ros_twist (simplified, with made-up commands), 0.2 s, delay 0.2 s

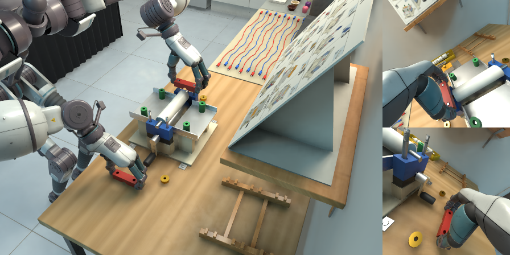R 669 -254 822, 1 0 -100, 100 1 1, 79, tips 21 8 153, 33 108 155, 9 108 154. L 699 92 967, -1 0 -100, -100 0 1, 79, tips 21 -9 154, 34 -108 155, 10 -109 155. Base. Camera 1121 -715 1607, -32 65 -68, 89 45 1

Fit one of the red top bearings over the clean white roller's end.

right_twist: {linear: {x: 0.000, y: 0.000, z: 0.000}, angular: {x: 0.00, y: 0.00, z: 0.00}}
right_gripper: {position: 0.065}
right_thumb: {thumb_x: 0.000, thumb_y: 0.000, thumb_z: 0.000}
right_index: {index_x: 0.000, index_y: 0.000, index_z: 0.000}
right_middle: {middle_x: 0.000, middle_y: 0.000, middle_z: 0.000}
left_twist: {linear: {x: 0.001, y: -0.001, z: -0.047}, angular: {x: 0.00, y: 0.00, z: 0.00}}
left_gripper: {position: 0.064}
left_thumb: {thumb_x: -0.001, thumb_y: 0.021, thumb_z: 0.001}
left_index: {index_x: 0.004, index_y: -0.013, index_z: 0.002}
left_middle: {middle_x: 0.000, middle_y: -0.013, middle_z: 0.001}
cmd_vel: {linear: {x: 0.000, y: 0.000}, angular: {z: 0.00}}
